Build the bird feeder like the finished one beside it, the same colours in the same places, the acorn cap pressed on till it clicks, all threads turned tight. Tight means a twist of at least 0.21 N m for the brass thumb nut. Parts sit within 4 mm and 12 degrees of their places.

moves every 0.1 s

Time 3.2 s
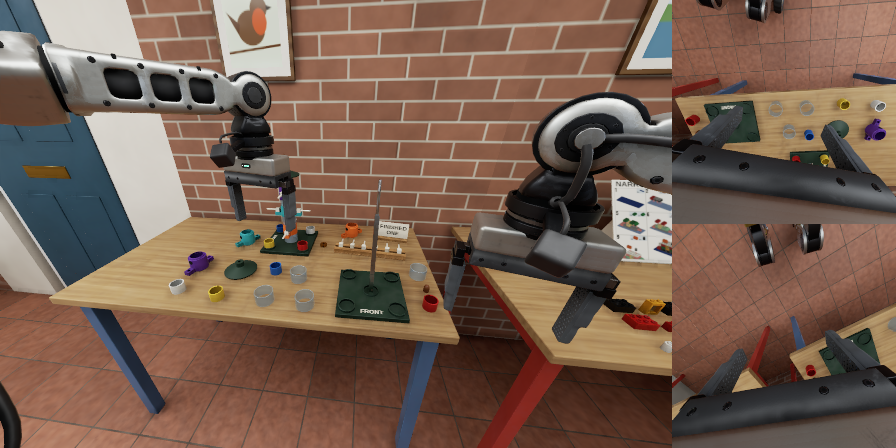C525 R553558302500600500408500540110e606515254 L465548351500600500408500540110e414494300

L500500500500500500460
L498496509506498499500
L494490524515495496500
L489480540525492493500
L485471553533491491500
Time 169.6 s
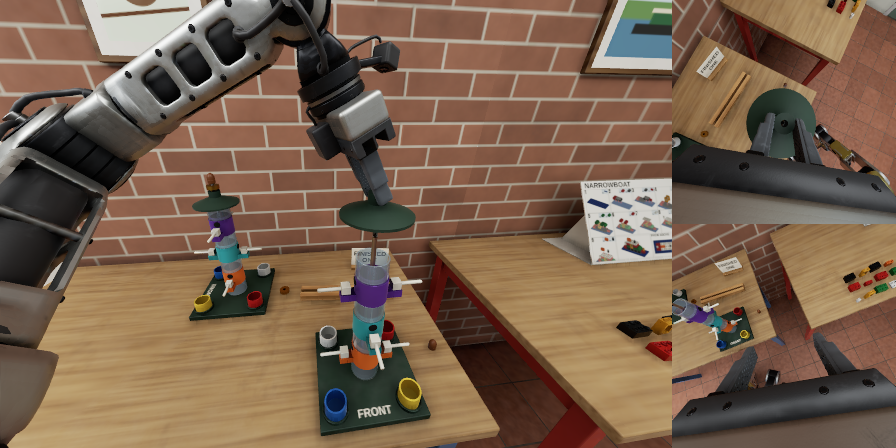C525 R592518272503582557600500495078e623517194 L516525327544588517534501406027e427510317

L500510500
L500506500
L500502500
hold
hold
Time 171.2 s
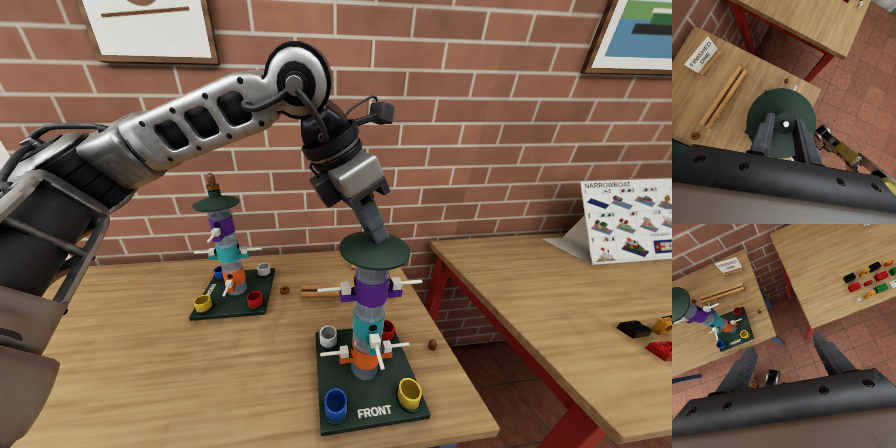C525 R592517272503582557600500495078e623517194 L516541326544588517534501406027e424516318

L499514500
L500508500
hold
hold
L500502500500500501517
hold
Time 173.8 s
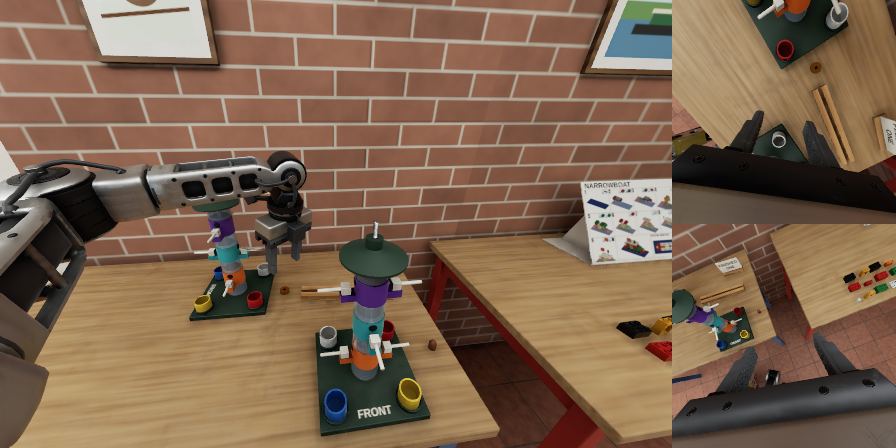C525 R592518272503582557600500495078e623517194 L470578358488599507555501584056e415525316

L484547539498458494500
L486548540499460494500
L487547540501462494500
L488546540502465494500
L491538534502472495500
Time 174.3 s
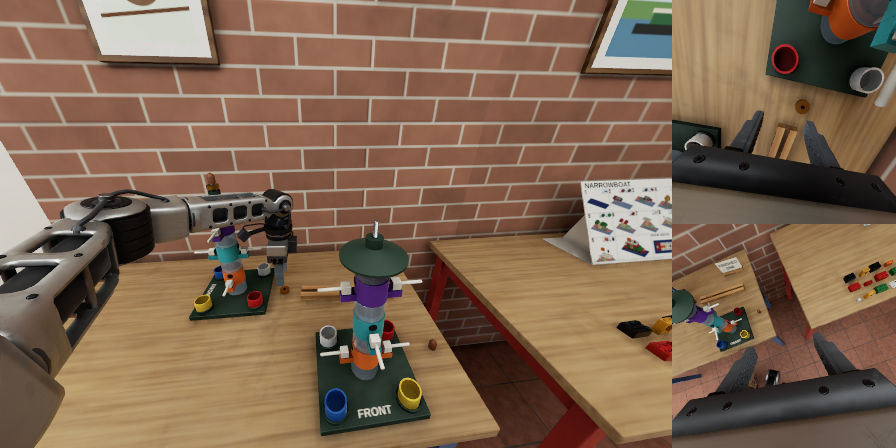C525 R592517272503582557600500495078e623517194 L462604379496600499484501599056e423537321

L495526524502481496500
L499514514502490498500
L500505506501496499500
hold
hold
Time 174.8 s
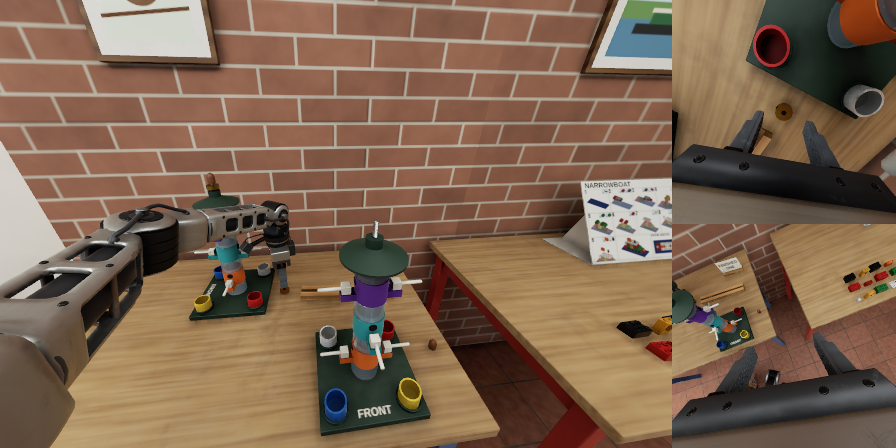C525 R592517272503582557600500495078e623517194 L460612386500600500465500594056e429542323

hold
hold
L501511501
L502522502
L502527501
L501524500
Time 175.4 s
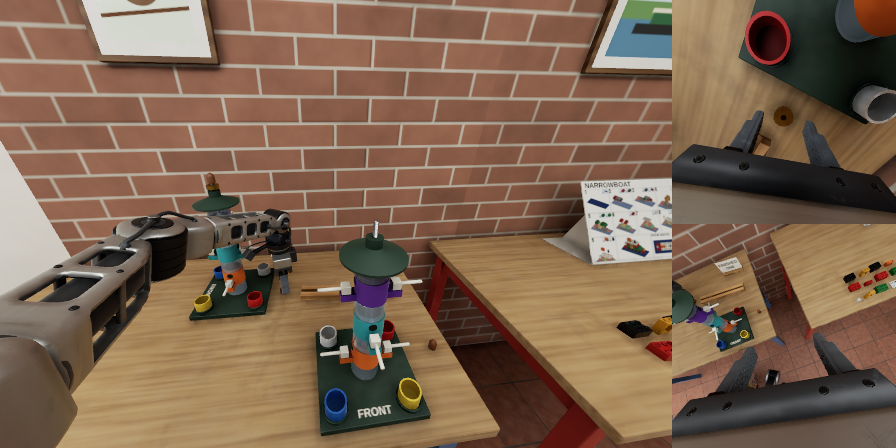C525 R592517272503582557600500495078e623517194 L461619387500600500466500594056e431545323

L500516500
L501508500500501500462
hold
hold
hold
L500498500
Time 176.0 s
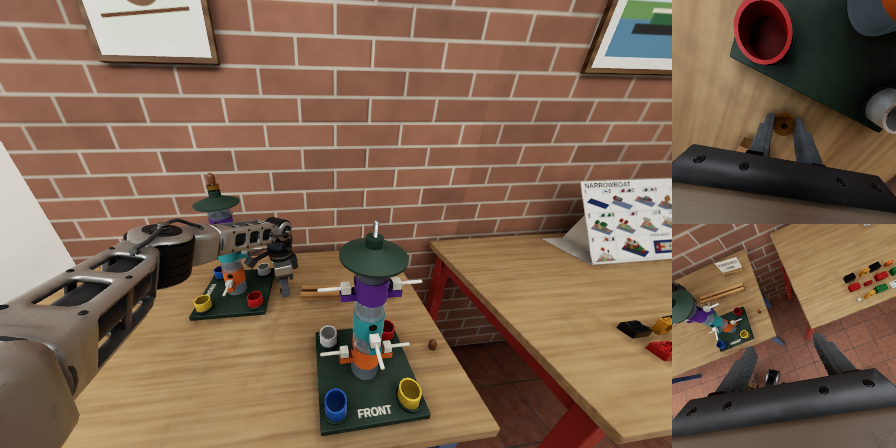C525 R592517272503582557600500495078e623517194 L461624387500600500466500594027e433548324

L499490500
L499479500
L500461499
L500446496
L497438489
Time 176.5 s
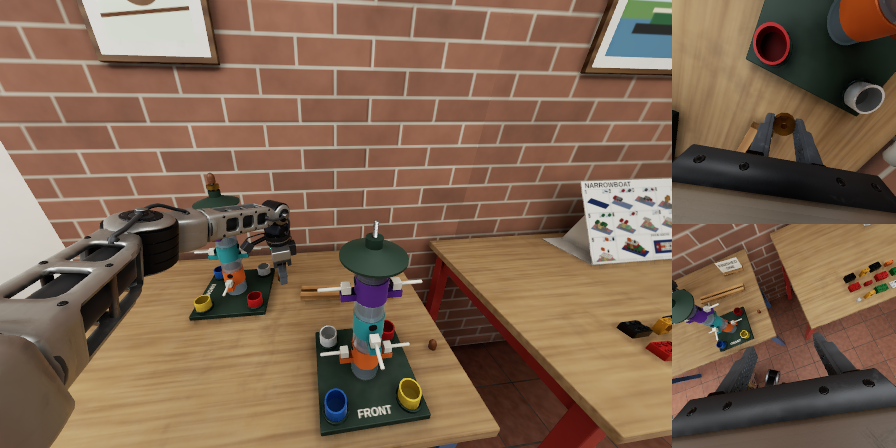C525 R592517272503582557600500495078e623517194 L461611386500600500466500594027e428540323

L495438482
L494438478e475470487
L494438477
L495440477
L495445478
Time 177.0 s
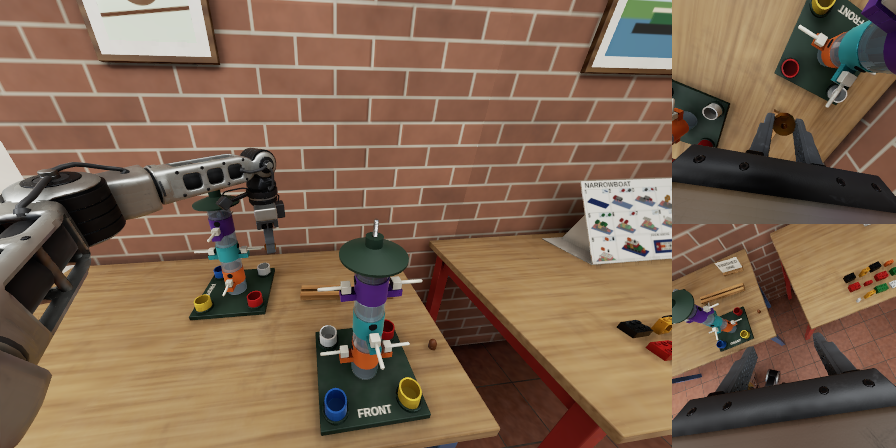C525 R592517272503582557600500495078e623517194 L458577376500600500466500594027e415525317

L496458483
L497473489
L499488495
L500496499
hold
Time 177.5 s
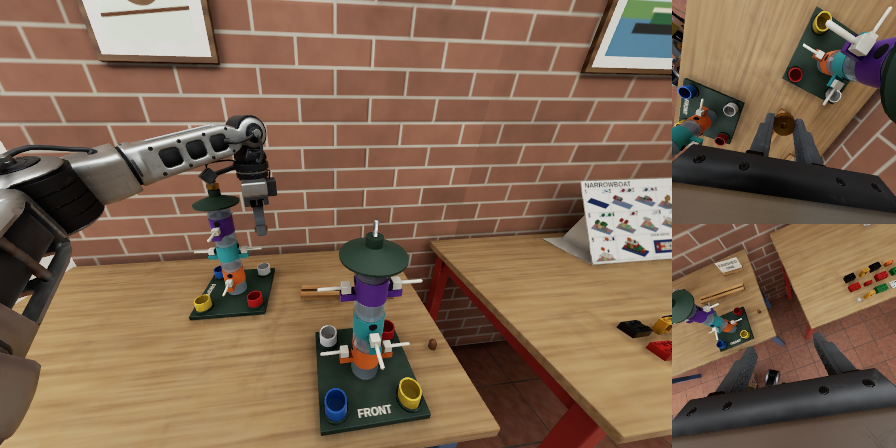C525 R592517272503582557600500495078e623517194 L456561370500600500466500594027e413521314

hold
L500500500
R500495500e500494499 L500496500e499494500
R500488500e500486499 L500488500e499487500
R500480500e500479499 L500480500e500479500
R500475500e499476501 L500475500e500476500
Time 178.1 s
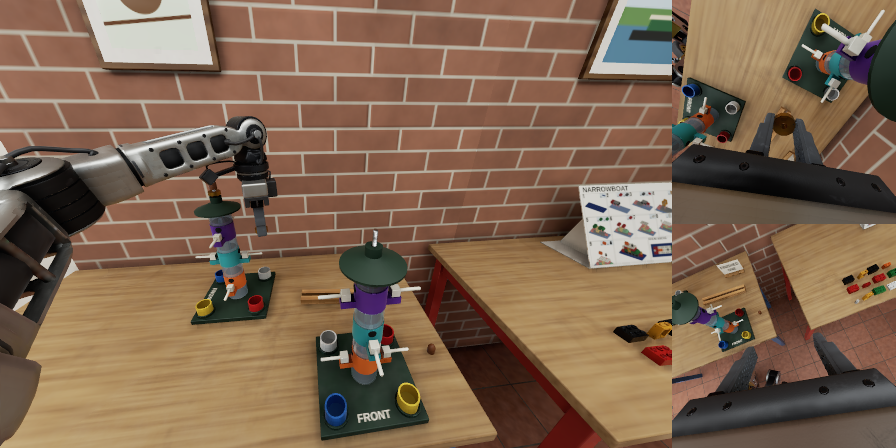C525 R592518272503582557600500495078e623517194 L456562370500600500466500594027e413522314

R500472500e499474503 L500471500e501475500
R500474500e499475502 L500473500e501477500
R500478500e500478500 L500477500e500479500
R500480500e500479499 L500481500e499479500
R500485500e501481498 L500485500e498480499
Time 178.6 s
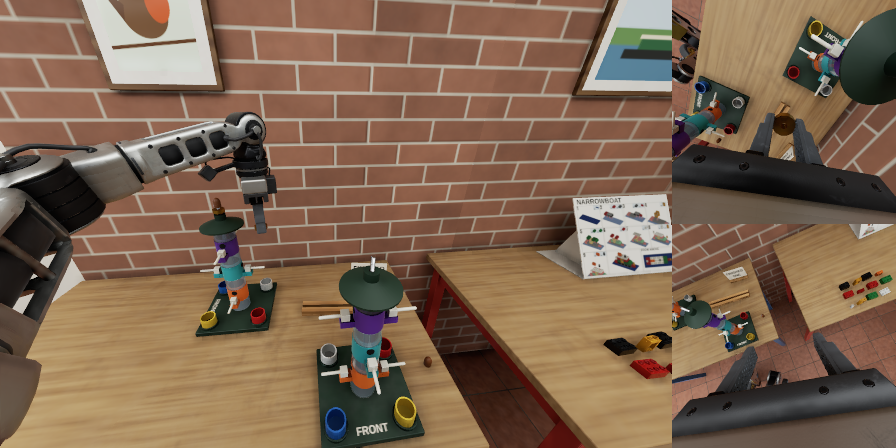C525 R592516272503582557600500495078e622516194 L456560370500600500466500594027e413521314

R500492500 L500492500e499489500
Le500497500
hold
hold
hold
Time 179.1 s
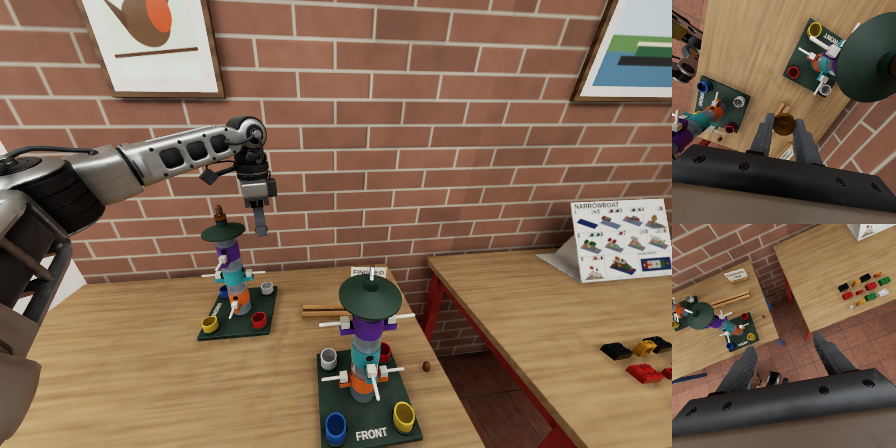C525 R592518272503582557600500495078e623517194 L456562370500600500466500594027e413522314

L507497495500504500500
L516494488500509500500
L530489479501516500500
L541484471500522500500
L547482466500526500500
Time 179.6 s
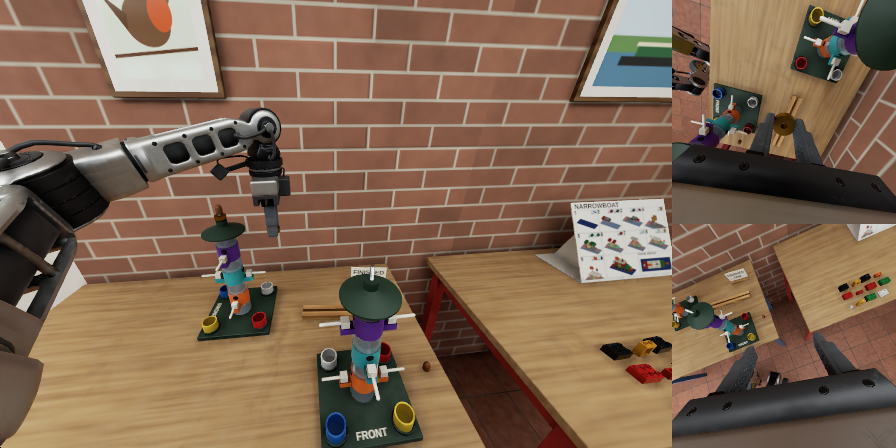C525 R592518272503582557600500495078e623517194 L468558361500600500488500599027e415520315

L549481464500528500500
L550481463500529500500e524485506
L550481464499529500500e529483506
L550481464499528500500e532481505
L550482464500527500500e534478502
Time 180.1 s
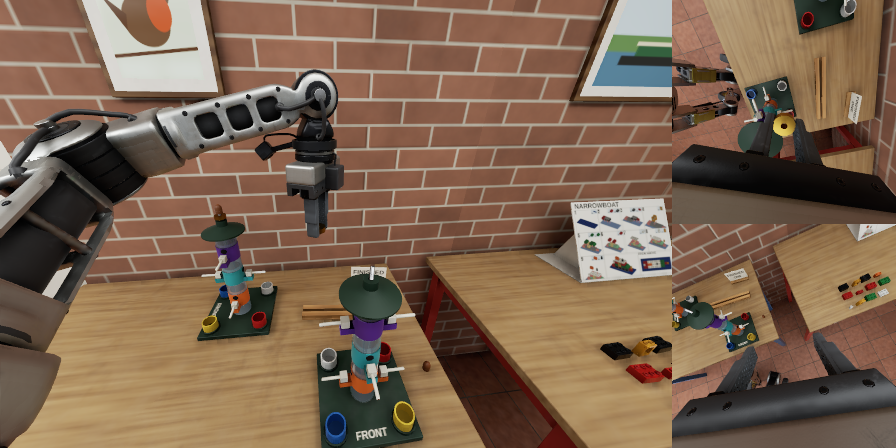C525 R592517272503582557600500495078e623517194 L492548344500600500536500593027e429511318

L549487464500523499500e535482501
L545493467500518499500e535487501
R500500500 L534498476499511500500
L522501485
L510502493
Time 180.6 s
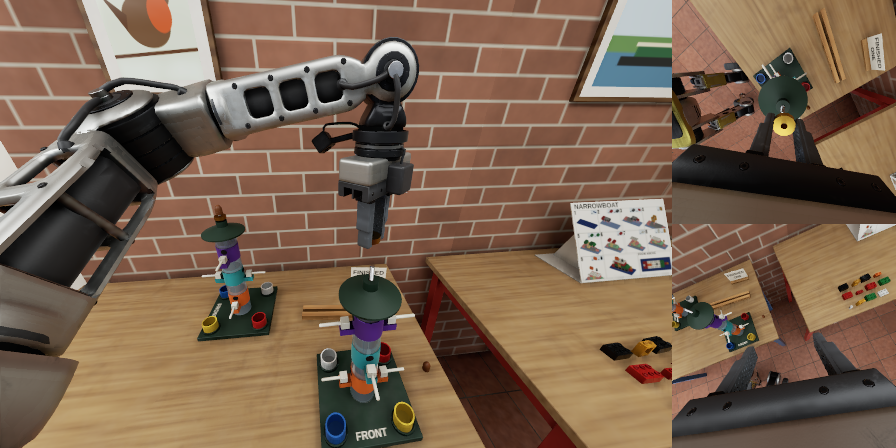C525 R592518272503582557600500495078e623517194 L515544327499600500564500577027e446505319

L503501498500500499500
hold
hold
L498508500
L498517499
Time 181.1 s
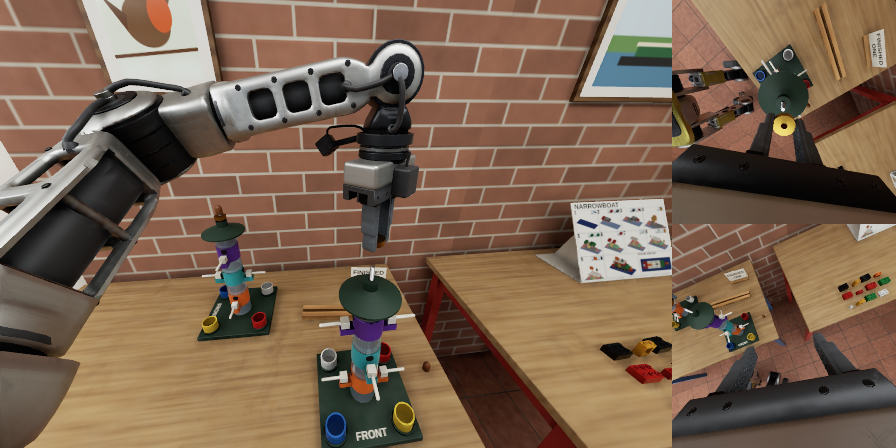C525 R592518272503582557600500495078e623517194 L516546326500600500564500577027e445506319

L498521499
L499521500
L500517500
L500512500
hold
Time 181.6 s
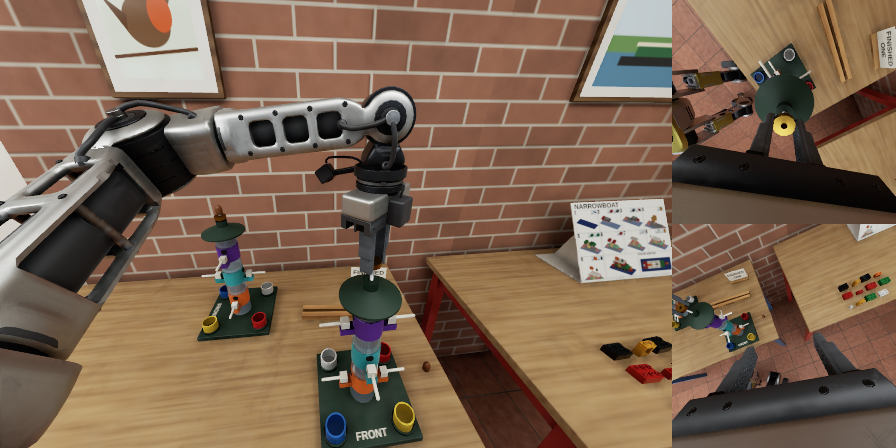C525 R592518272503582557600500495078e623517194 L516555326500600500564500577027e444510321

hold
L500500500
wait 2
L500504500
L500508500
L500510500
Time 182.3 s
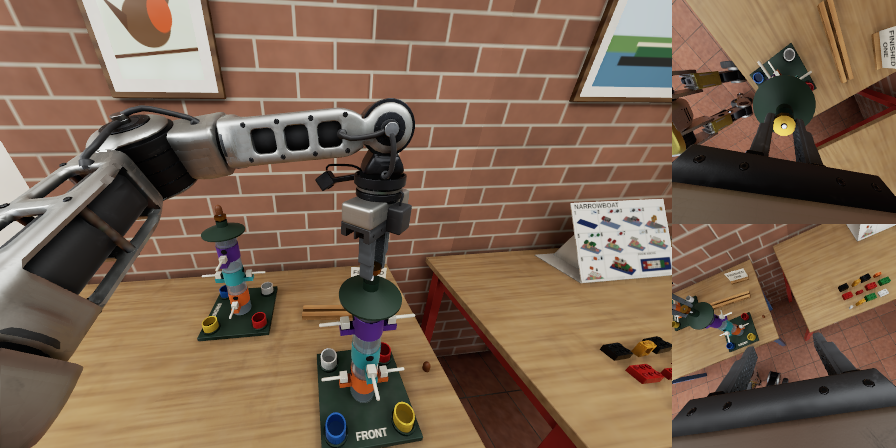C525 R592518272503582557600500495078e623517194 L516558326500600500564500577027e444511321

L500509500500503500500
L500506500500523500500
L499502500500544501500
L499500500500554500500
L499500500500556500500
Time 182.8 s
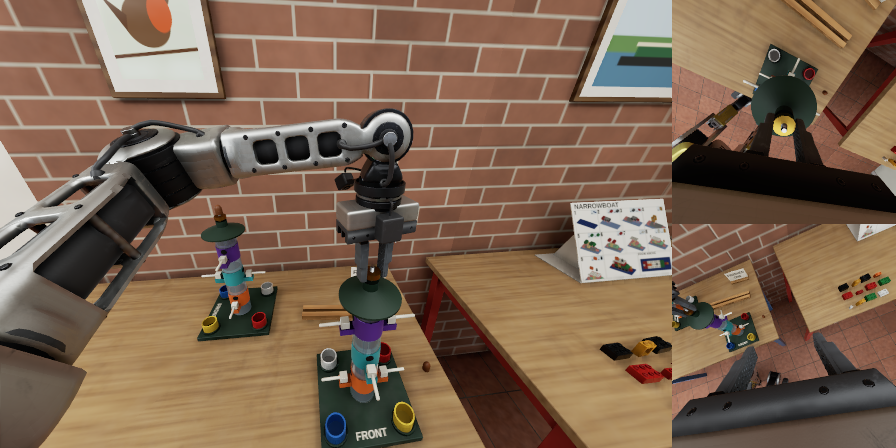C525 R592518272503582557600500495078e623517194 L516560326500600500594500533027e444515322

L499500500501556500500
L499500500500556500500e501504501
L499500500500556500500
L499500501500556500500
L499500501500556500500
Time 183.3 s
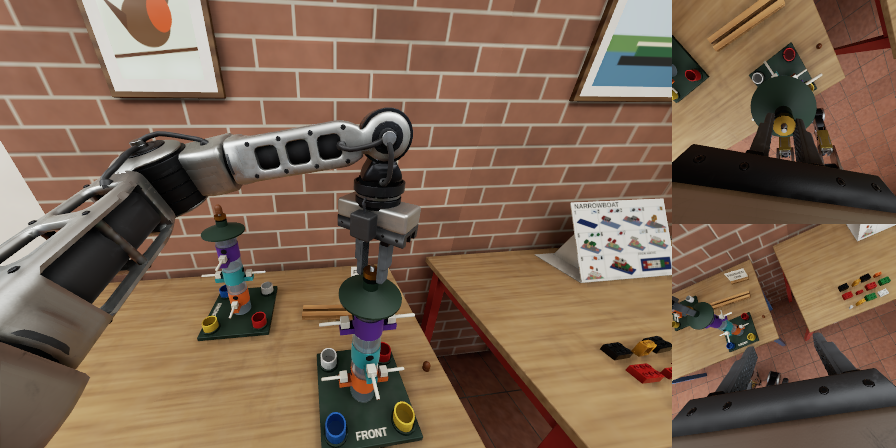C525 R592518272503582557600500495078e623517194 L515560326500600500569500428027e444518324

L500500500500556500500
L500500500500556500500
L500500500500556500500
L500500500500556500500
L500500500500557500500e499496499
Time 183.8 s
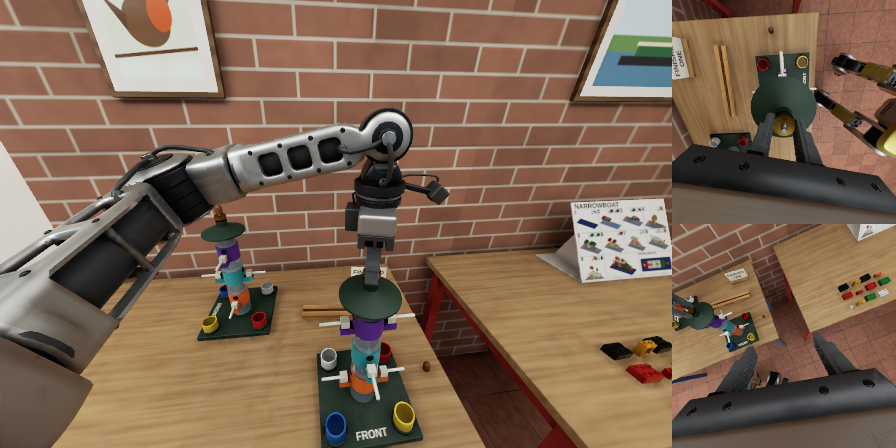C525 R592517272503582557600500495078e623517194 L515560326500600500473500404027e445522325

L500500500500557500500e498492498
L500500500500556500500
L500500500500556500500
L500500500500556500500e500504501
L500500500500556500500e498495499
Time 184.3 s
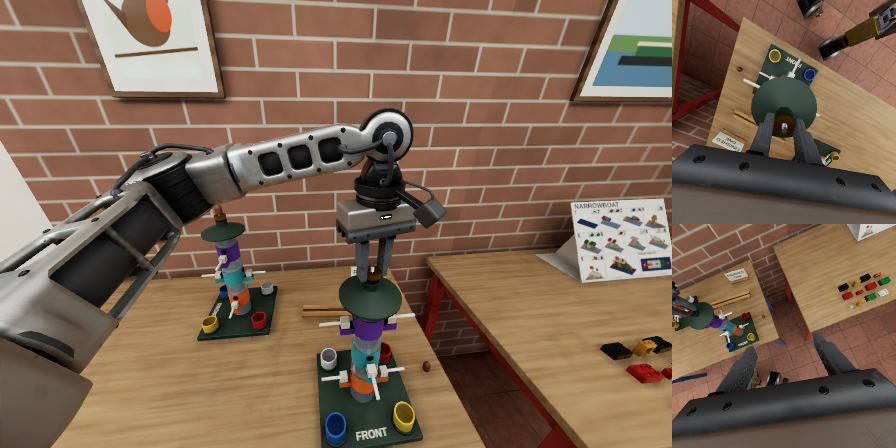C525 R592518272503582557600500495078e623517194 L516560326500600500403500475027e445522324

L500500500500556500500
L499500500500556500500
L499500500500556500500e501505501
L499500500500556500500e500496499
L499500500500556500500e497493498
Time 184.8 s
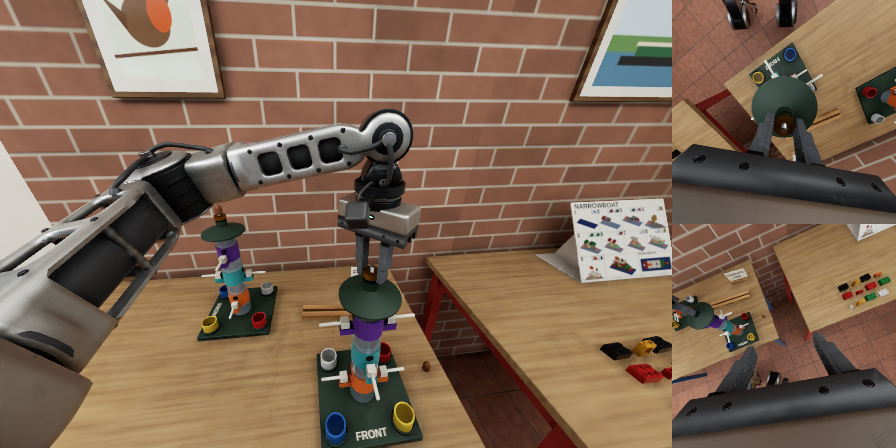C525 R592518272503582557600500495078e623517194 L516560326500600500429500570027e445521324

L499500500500556500500
L499501500500553500515
L499501500500534500500
hold
hold
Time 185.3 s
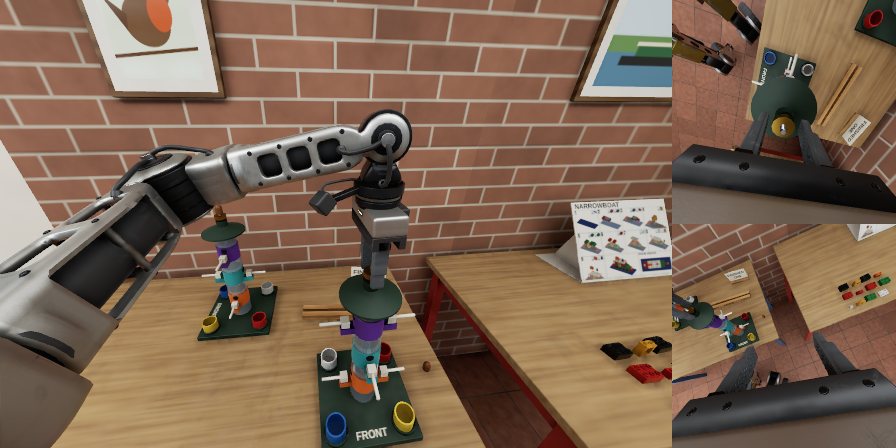C525 R592517272503582557600500495078e623517194 L515560326500600500483500598042e445522325

L500499500500496500500
L500499500500477500500
L500499500500455500500
L500499500500445500500e499491498
L500500500500443500500
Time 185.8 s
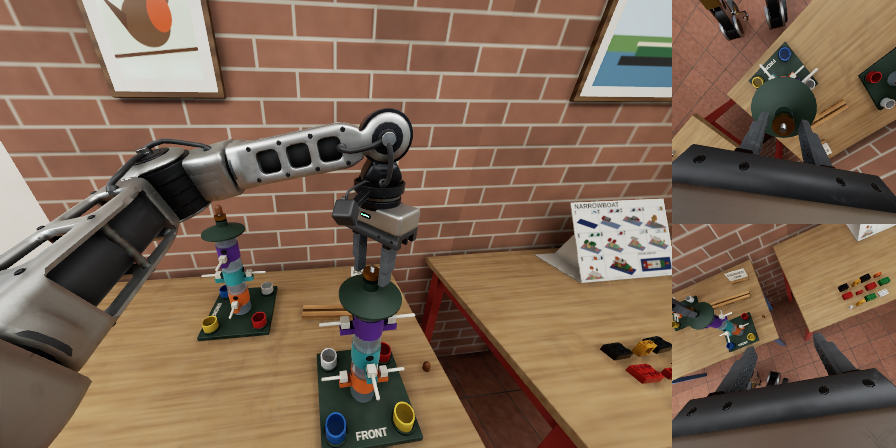C525 R592518272503582557600500495078e623517194 L515560326500600500426500568042e445520324

L500500500500443500500
L500500500500443500500
L500499500500443500500e499490497
L500500500500443500500
L500500500500443500500
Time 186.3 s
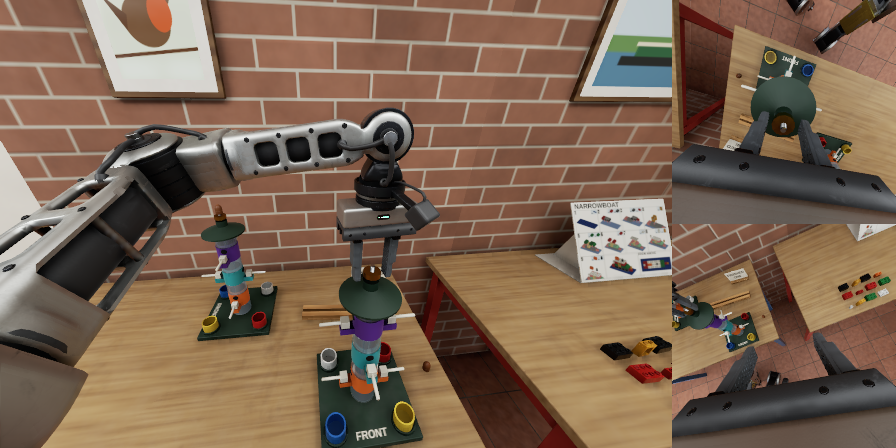C525 R592518272503582557600500495078e623517194 L515560326500600500405500469042e444516323

L500500500500443499500
L500500500500443499500
L500500500500443500500e500491497
L500500500500443500500
L500499500500443500500
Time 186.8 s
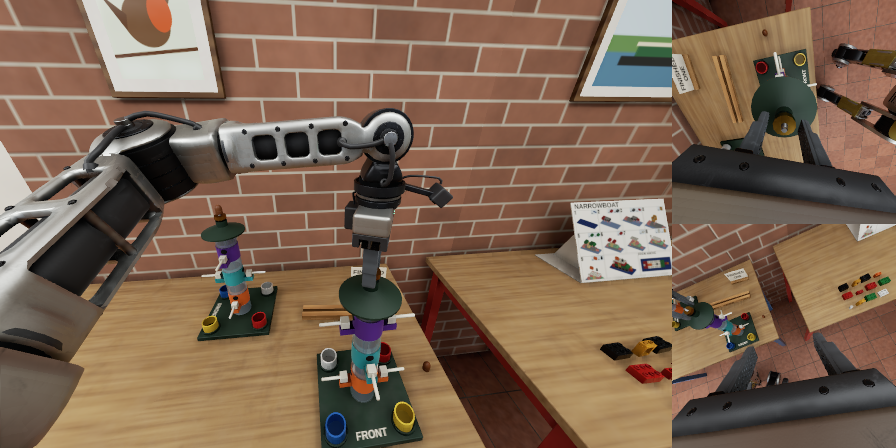C525 R592518272503582557600500495078e623517194 L515560326500600500480500402042e444512322

L500500499500443500500e499490496
L500500500500443500500
L500500500500443500500
L500500500500443500500
L500500500500443500500e500488495
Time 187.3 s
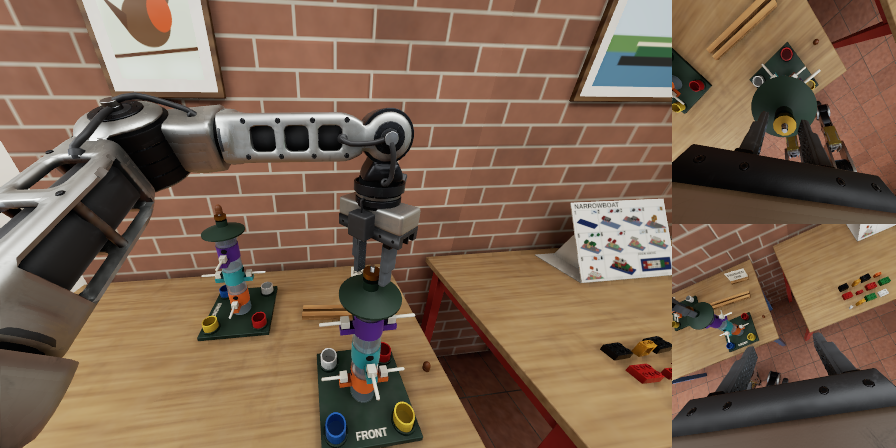C525 R592518272503582557600500495078e623517194 L515560326500600500576500435042e444508320

L500500500500443500500
L500500500500444500500
L500500500500444500500
L500500500500443500500e502487493
L500500500500443500500
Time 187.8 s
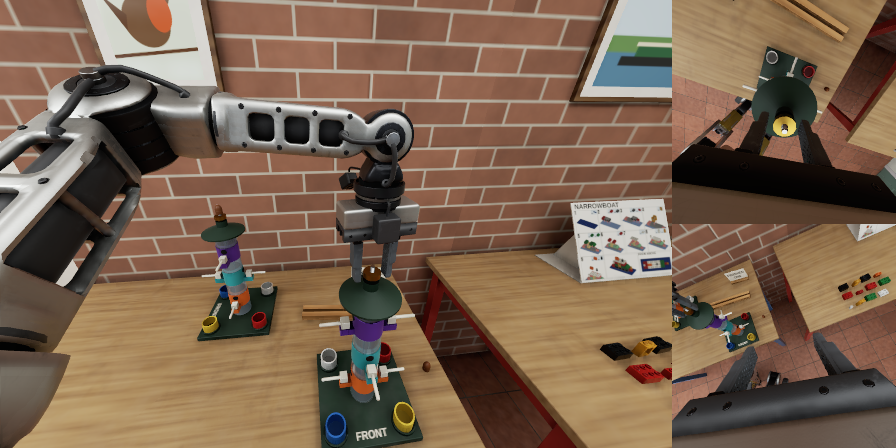C525 R592518272503582557600500495078e623517194 L515560326500600500597500524042e444502317

L500500500500443500500
L500500500500447500500
L500500500500466500500
hold
hold
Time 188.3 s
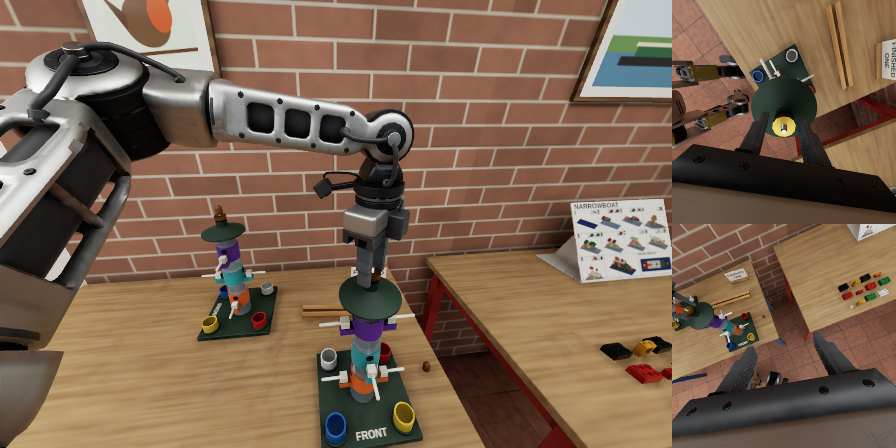C525 R592518272503582557600500495078e623517194 L515560326500600500557500582042e445497314

hold
L500500500500500500476
hold
hold
hold
L500500500500513500500
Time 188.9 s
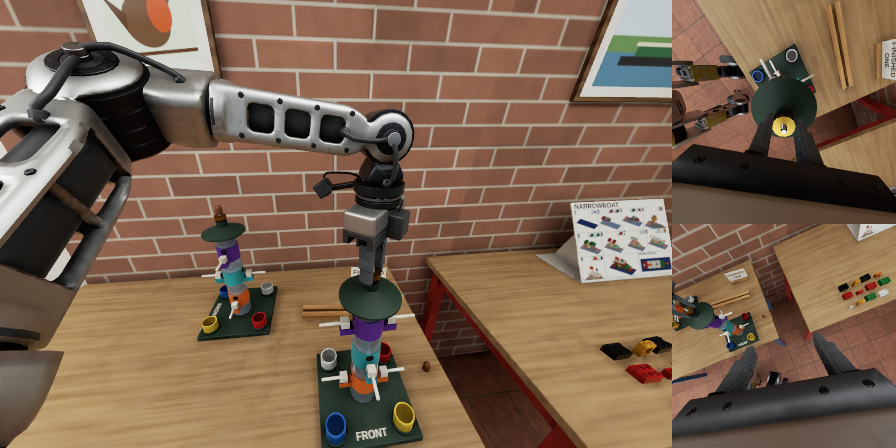C525 R592518272503582557600500495078e623517194 L515560326500600500557500582028e445497314

L500500500500535500500
L500500500500551500500
L500500499500556500500e499510505
L500500499500557500500
L500500499500557500500
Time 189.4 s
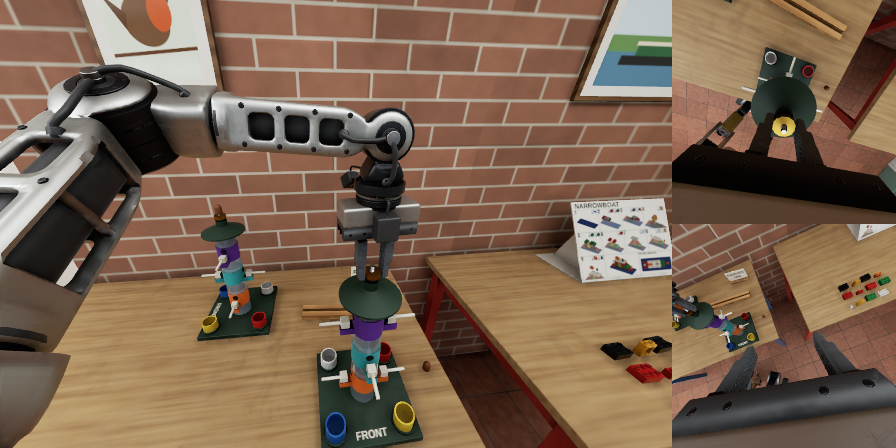C525 R592517272503582557600500495078e623517194 L516560326500600500599500510028e444502317

L500500499500557500500
L499500499500557500500
L499500499500557500500e499508504
L499500499500557500500
L499500499500557500500
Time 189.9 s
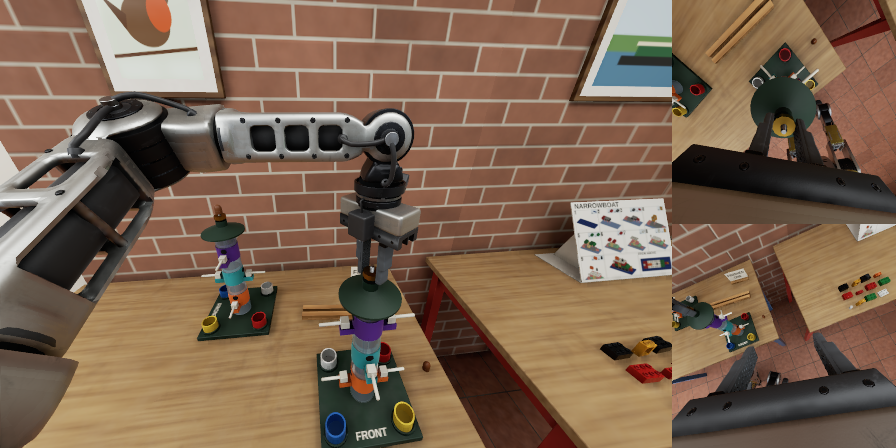C525 R592517272503582557600500495078e622517194 L516560326500600500566500425028e444508320

L499500500500557500500
L499500500500557500500
L499500500500557500500e500506502
L499500500500557500500
L499500500501557500500
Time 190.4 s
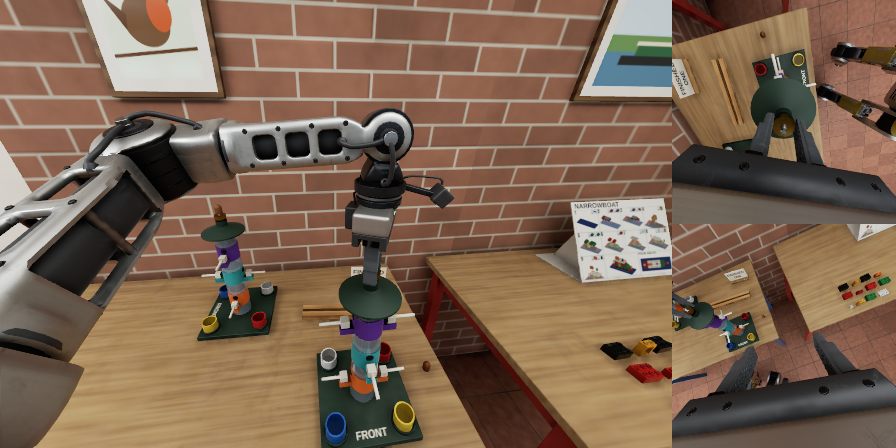C525 R592517272503582557600500495078e622517194 L516560326500600500457500410028e444513322

L499500500500557500500
L499500501500557500500
L499500501501557500500e500505502
L499500501501557500500
L499500501500557500500
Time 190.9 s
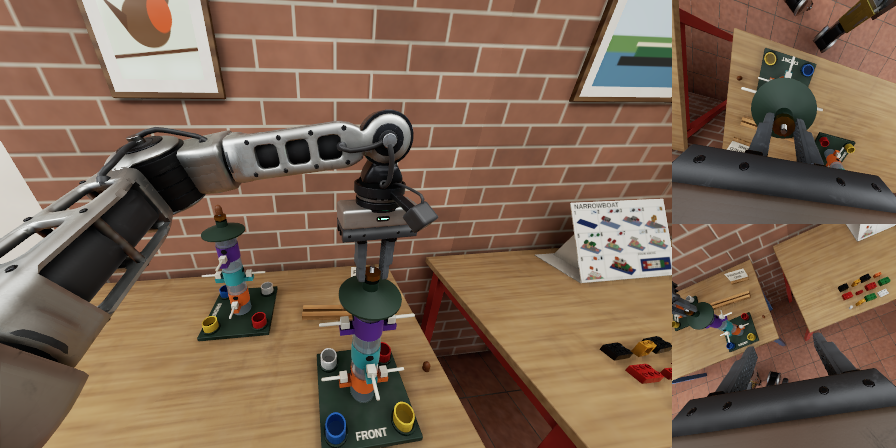C525 R592518272503582557600500495078e623517194 L516561326500600500400500493028e444517323

L499500501500557500500
L500500501500557500500
L500500501500557500500e501504501
L500500501500557500500
L500500501500557500500
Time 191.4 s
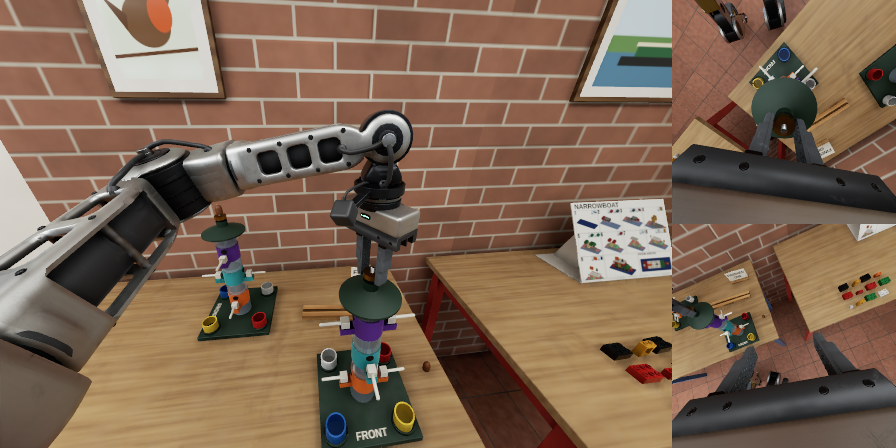C525 R592518272503582557600500495078e623517194 L515560326500600500445500583028e445521324

L500500501500545500513
L500500500500522500500
hold
hold
L500500500500487500500
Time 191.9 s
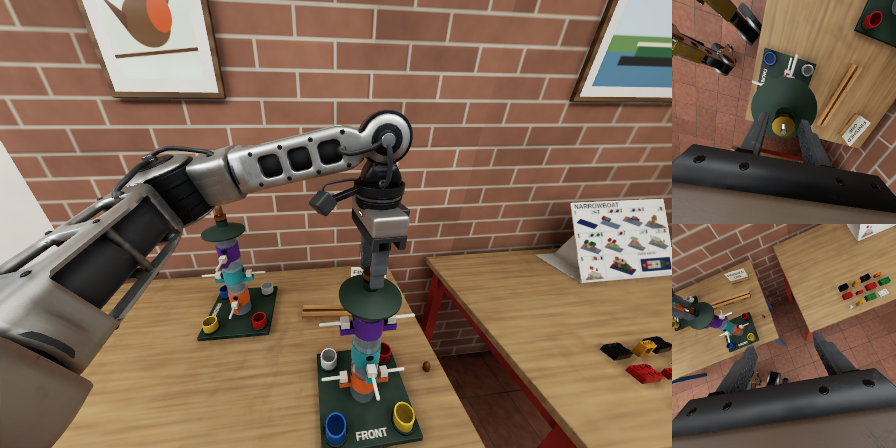C525 R592518272503582557600500495078e623517194 L515560326500600500482500598041e445523325

L500500500500465500500
L500500500500449500500e498492498
L500500500500444500500
L500500500500443500500
L500500500500443500500
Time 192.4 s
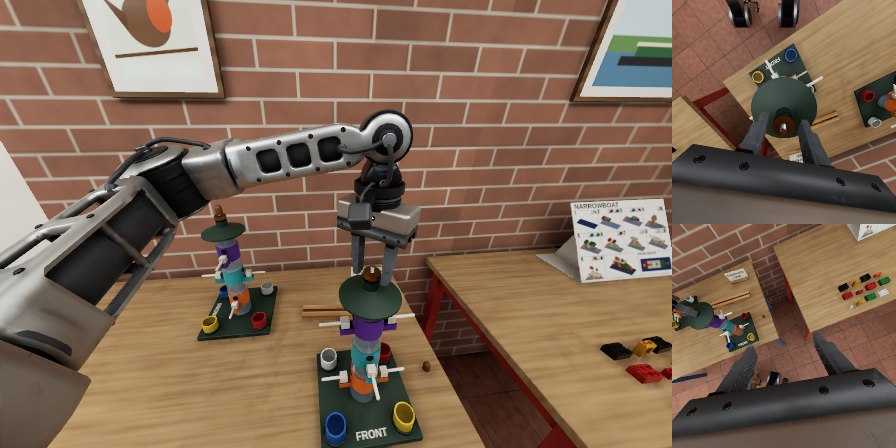C525 R592518272503582557600500495078e623517194 L515560326500600500414500551041e445520324

L500500500500443500500
L500500500500443500500e498490497
L500500500500443500500
L500499500500443500500
L500500500500443500500
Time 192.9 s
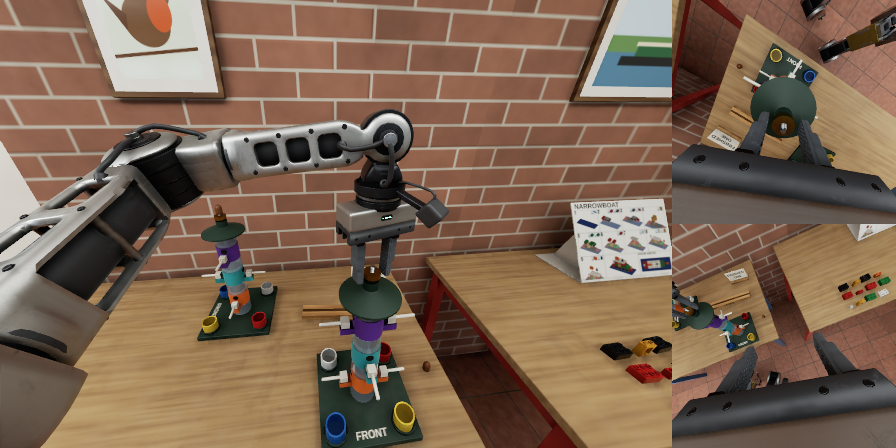C525 R592518272503582557600500495078e623517194 L515560326500600500409500459041e444515323

L500500500500443500500
L500500500500443500500e500491497
L500500500501443500500
L500500500501443500500
L500500500500443500500e499490496
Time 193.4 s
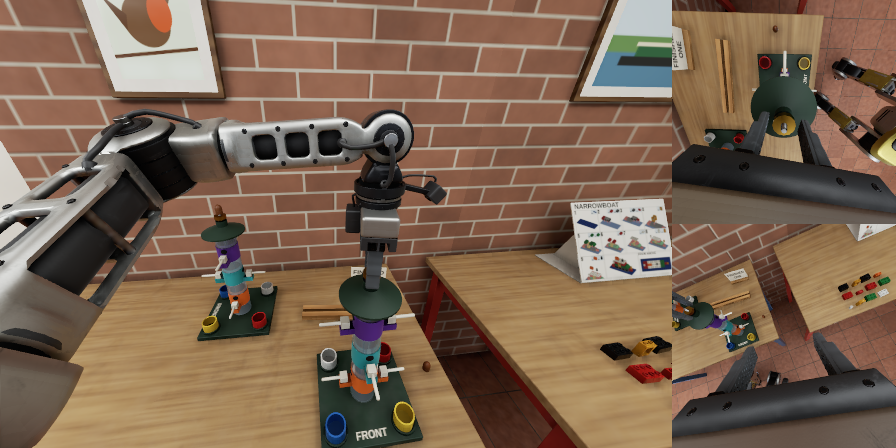C525 R592518272503582557600500495078e623517194 L515560326500600500501500400041e444511321

L500500500500443500500
L501500500500443500500
L500500500500443500500
L500499500500443499500e499489495
L500500500500443500500
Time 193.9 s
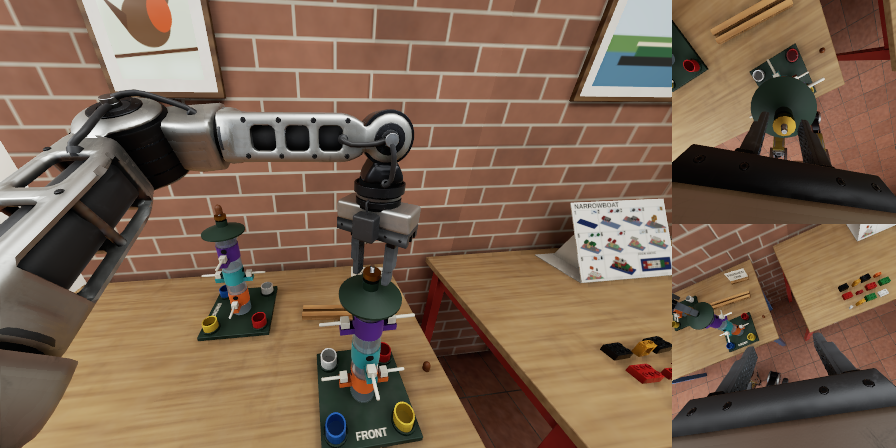C525 R592518272503582557600500495078e623517194 L515560326500600500588500452041e444506319

L500500500500443500500
L500500500500443500500
L500500500500444500500e501487493
L500500500500444500500
L500500500500443500500
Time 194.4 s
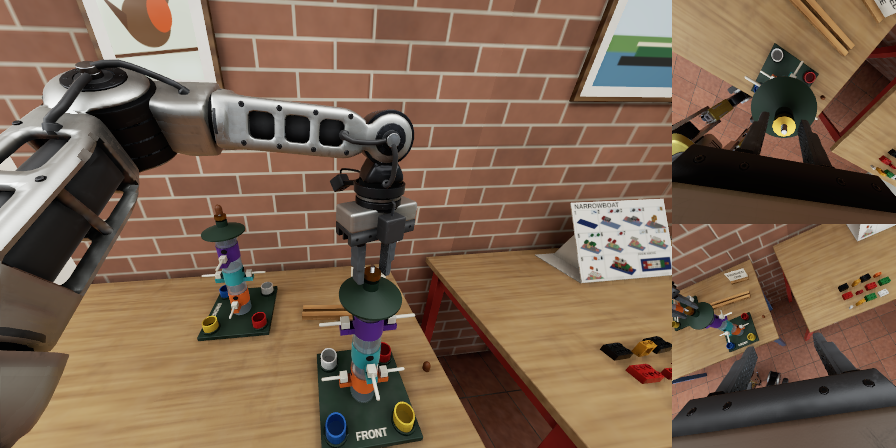C525 R592518272503582557600500495078e623517194 L516560326500600500585500553041e444500316

L500500500500455500500
L500500500500478500500
L500500500
hold
hold
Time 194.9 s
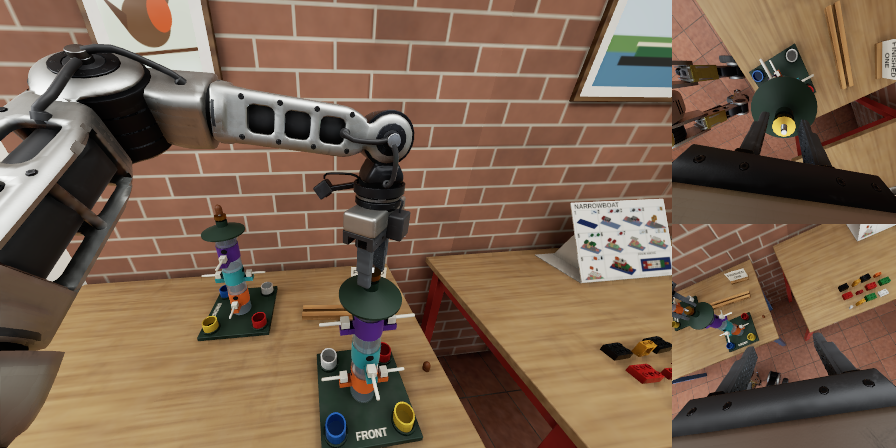C525 R592518272503582557600500495078e623517194 L515560326500600500557500582041e445498315

L500500500500500500477
hold
hold
hold
L500500500500513500500
L500500500500535500500
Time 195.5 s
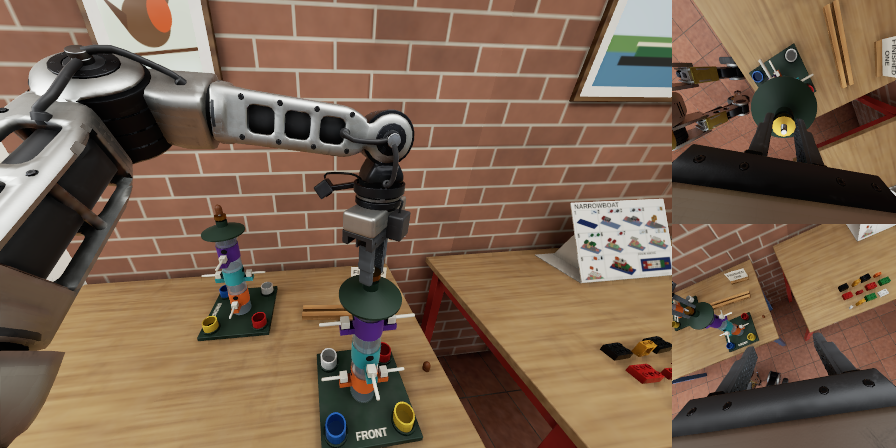C525 R592518272503582557600500495078e623517194 L516560326500600500559500581029e444498315

L500500500500551500500
L500500500500556500500e499510505
L500500500500557500500
L500500500500557500500
L499500500500557500500
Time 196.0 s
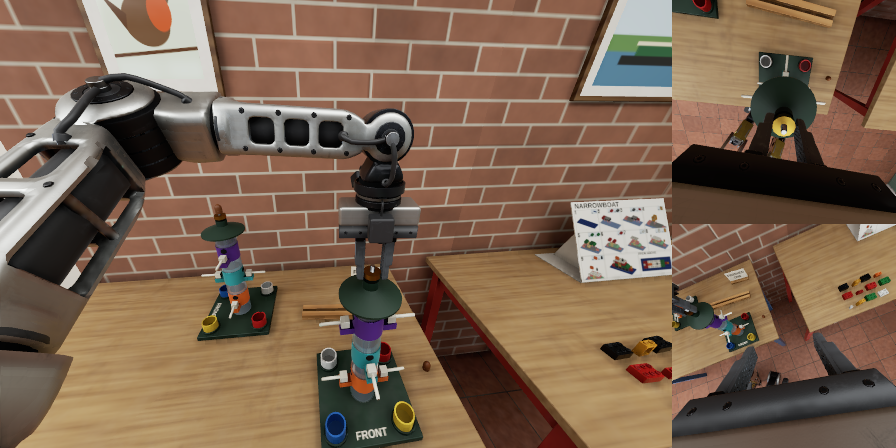C525 R592517272503582557600500495078e623517194 L516560326500600500600500499029e444504318

L499500500500557500500
L499500500500557500500e500508504
L499500500500557500500
L499500500500557500500
L499500500500557500500
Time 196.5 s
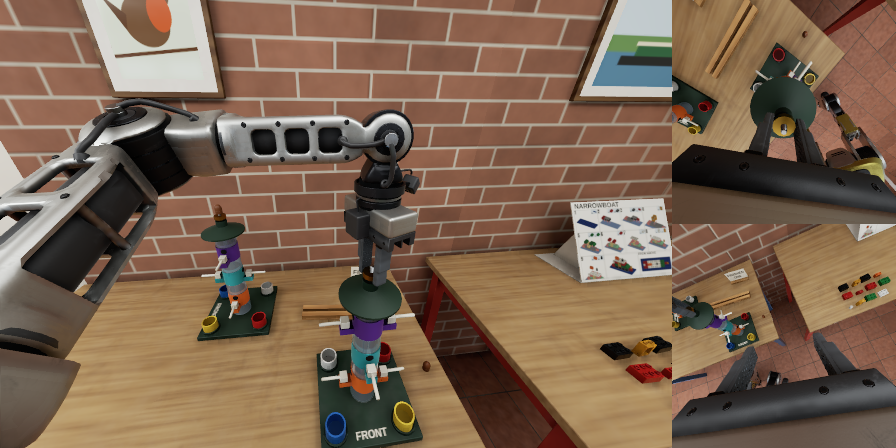C525 R592517272503582557600500495078e622517194 L516560326500600500539500408029e444510321

L499500500500557500500
L499500500500557500500e500505502
L499500500500557500500
L499500500500557500500
L499500500500557500500
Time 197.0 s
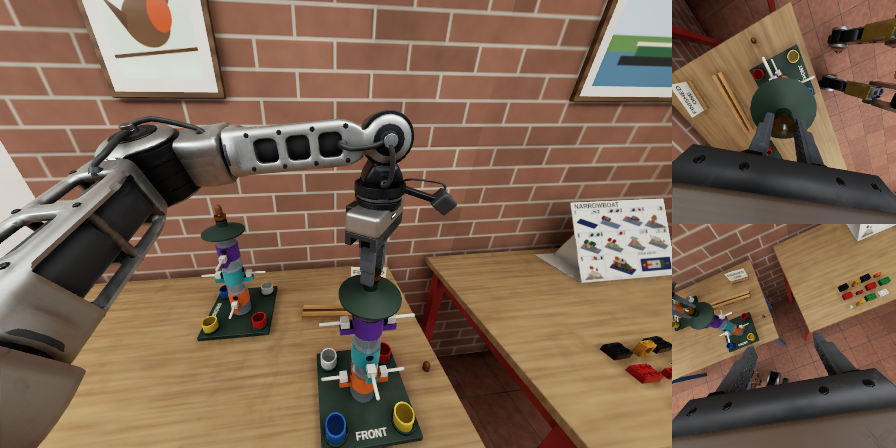C525 R592518272503582557600500495078e623517194 L516561326500600500439500421029e444514322

L499500500500557500500
L499500501500557500500
L499500501500557500500e500504501
L499500501500557500500
L499500501500557500500
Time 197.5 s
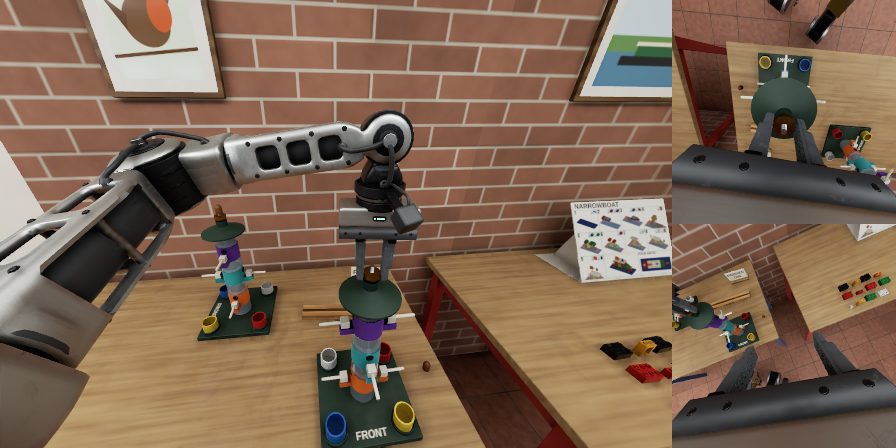C525 R592518272503582557600500495078e623517194 L516560326500600500401500514029e445518324

L499500501500557500500
L500500501500557500500
L500500501500557500500e501504501
L500500500500557500500
L500500500500544500513
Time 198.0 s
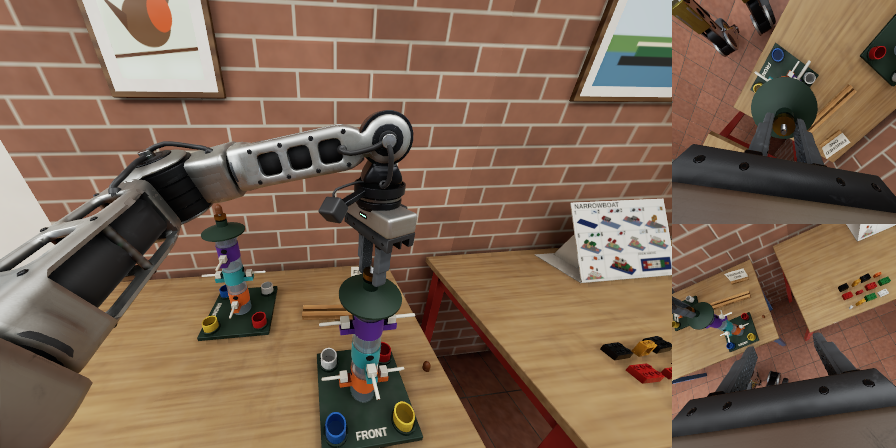C525 R592517272503582557600500495078e623517194 L515561326500600500464500593029e445522325

L500500500500522500500
hold
hold
L500500500500487500500
L500500500500465500500
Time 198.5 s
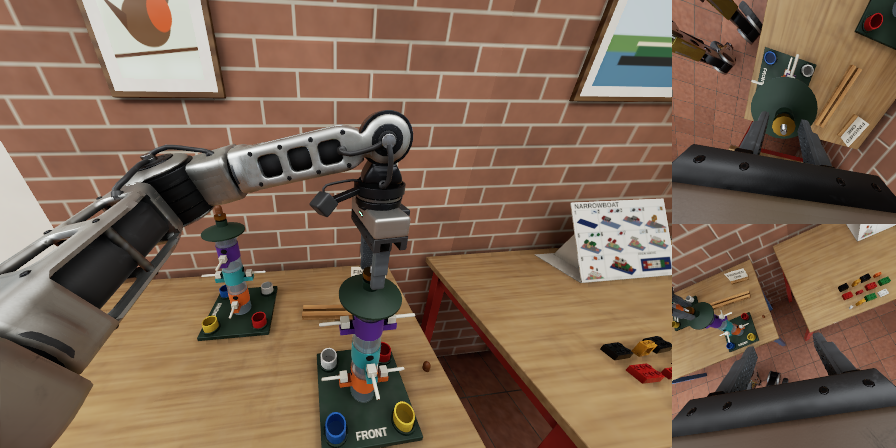C525 R592517272503582557600500495078e623517194 L515561326500600500476500597042e445522325

L500500500500449500500
L500500500500444500500e498492498
L500500500500443500500
L500500500500443499500
L500500500500443499500
